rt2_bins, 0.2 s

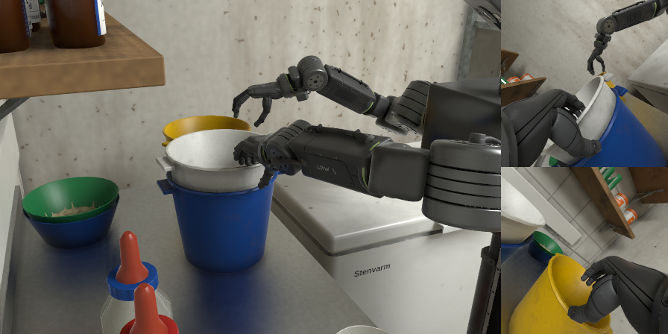R 345 -544 240, 39 -20 -90, 83 -34 44, 45, tips 13 11 104, 17 68 106, 3 68 105, -11 68 103, -23 71 92. L 447 -219 232, 7 -48 -88, 2 88 -48, 48, tips 12 -9 104, 17 -70 105, 3 -69 105, -11 -69 103, -23 -71 92. Camera 776 597 607, -33 -86 -38, -93 36 0

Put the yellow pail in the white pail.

0 130 127 114 130 128 128 142 128 128 128 128 128 128 128 127 128 128 127 128 128 127 128 125 136 146 128 128 128 105 128 128 128 128 128 128 128 128 128 128 128 128 128 128 128
